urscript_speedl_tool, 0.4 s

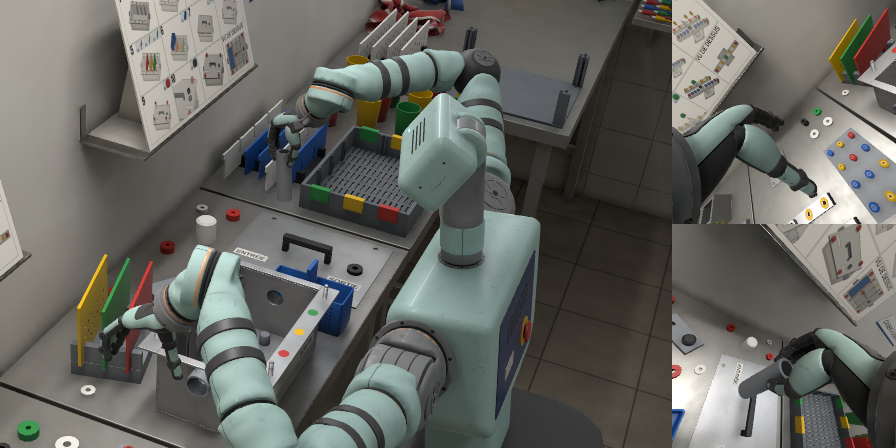R 9 995 1820, 0 100 0, -66 0 75, 21, tips 12 22 104, 20 55 105, 4 57 105. L -155 976 1180, 0 100 0, 93 0 -36, 81, tips 13 10 103, 18 -89 104, 3 -90 105. Base. Camera 1256, 6 53 85, 99 -11 0

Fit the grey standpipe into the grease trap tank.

speedl(in_tool([0.074, -0.105, -0.140, 0.00, -0.01, 1.49]), a=5) # right
rq_move(234) # right
set_thumb([0.000, 0.000, 0.000]) # right
set_index([0.000, 0.000, 0.000]) # right
set_middle([0.000, 0.000, 0.000]) # right
speedl(in_tool([-0.003, -0.001, 0.001, 0.00, 0.00, 0.00]), a=5) # left
rq_move(0) # left
set_thumb([0.000, 0.000, 0.000]) # left
set_index([0.000, 0.000, 0.000]) # left
set_middle([0.000, 0.000, 0.000]) # left
set_base([0.000, 0.000, 0.000])
